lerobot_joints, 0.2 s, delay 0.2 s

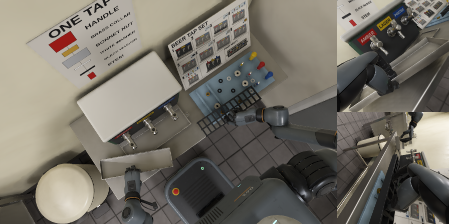R joints -40 64 -27 104 -2 22 -21, 304 -335 874, 63 -4 -77, 19 98 10, 34, tips 16 11 124, 26 79 125, 6 45 63, -14 43 56. L joints -22 43 -37 100 -32 -1 57, 381 170 855, 26 -20 -95, -81 48 -32, 0, tips 16 -30 123, 23 -44 123, 6 -45 122, -13 -47 121. Torso joints 843. Base. Camera 316 44 2107, 15 -13 -98, -65 -76 0
{"right_j1.pos": -39.9, "right_j2.pos": 64.4, "right_j3.pos": -27.3, "right_j4.pos": 104.3, "right_j5.pos": -2.0, "right_j6.pos": 21.7, "right_j7.pos": -20.8, "right_grip.pos": 35, "right_thumb_x.pos": 16.5, "right_thumb_y.pos": 11.3, "right_thumb_z.pos": 123.9, "right_index_x.pos": 26.4, "right_index_y.pos": 78.6, "right_index_z.pos": 124.8, "right_middle_x.pos": 5.6, "right_middle_y.pos": 45.1, "right_middle_z.pos": 63.5, "right_ring_x.pos": -13.6, "right_ring_y.pos": 43.0, "right_ring_z.pos": 56.3, "left_j1.pos": -21.9, "left_j2.pos": 42.9, "left_j3.pos": -37.3, "left_j4.pos": 100.2, "left_j5.pos": -32.1, "left_j6.pos": -1.2, "left_j7.pos": 56.9, "left_grip.pos": 0, "left_thumb_x.pos": 16.3, "left_thumb_y.pos": -30.2, "left_thumb_z.pos": 123.4, "left_index_x.pos": 23.3, "left_index_y.pos": -44.5, "left_index_z.pos": 122.8, "left_middle_x.pos": 5.6, "left_middle_y.pos": -44.7, "left_middle_z.pos": 122.1, "left_ring_x.pos": -12.5, "left_ring_y.pos": -46.6, "left_ring_z.pos": 121.1, "t1.pos": 842.7, "forward.pos": 0.0, "left.pos": 0.0, "turn_left.pos": 0.0}

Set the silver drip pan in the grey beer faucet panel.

{"right_j1.pos": -40.0, "right_j2.pos": 64.4, "right_j3.pos": -27.3, "right_j4.pos": 104.3, "right_j5.pos": -2.0, "right_j6.pos": 21.8, "right_j7.pos": -20.9, "right_grip.pos": 20, "right_thumb_x.pos": 21.2, "right_thumb_y.pos": 44.6, "right_thumb_z.pos": 116.7, "right_index_x.pos": 23.4, "right_index_y.pos": 47.4, "right_index_z.pos": 115.8, "right_middle_x.pos": 5.6, "right_middle_y.pos": 45.1, "right_middle_z.pos": 63.5, "right_ring_x.pos": -13.4, "right_ring_y.pos": 42.6, "right_ring_z.pos": 56.7, "left_j1.pos": -22.2, "left_j2.pos": 40.7, "left_j3.pos": -37.2, "left_j4.pos": 99.6, "left_j5.pos": -40.7, "left_j6.pos": -2.7, "left_j7.pos": 64.8, "left_grip.pos": 0, "left_thumb_x.pos": 21.3, "left_thumb_y.pos": -59.4, "left_thumb_z.pos": 112.3, "left_index_x.pos": 21.3, "left_index_y.pos": -24.4, "left_index_z.pos": 110.7, "left_middle_x.pos": 5.6, "left_middle_y.pos": -33.9, "left_middle_z.pos": 114.3, "left_ring_x.pos": -12.5, "left_ring_y.pos": -45.3, "left_ring_z.pos": 119.8, "t1.pos": 843.0, "forward.pos": 0.0, "left.pos": 0.0, "turn_left.pos": 0.0}
